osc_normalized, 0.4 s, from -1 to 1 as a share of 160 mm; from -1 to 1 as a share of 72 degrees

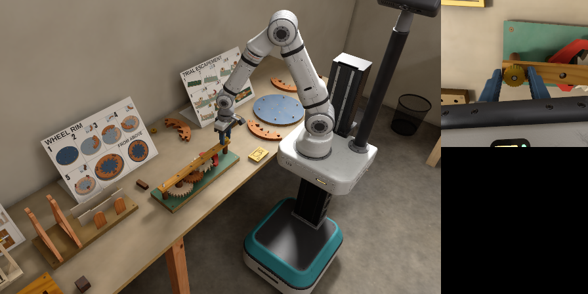R 245 -339 83, 0 0 -100, 99 13 0, 39. Base. Camera 1156 421 1113, -56 -48 -67, -65 76 0

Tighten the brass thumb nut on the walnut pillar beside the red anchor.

[0.001, 0.000, -0.001, 0.000, -0.001, 0.648, 0.29, 0.000, 0.000, 0.000]
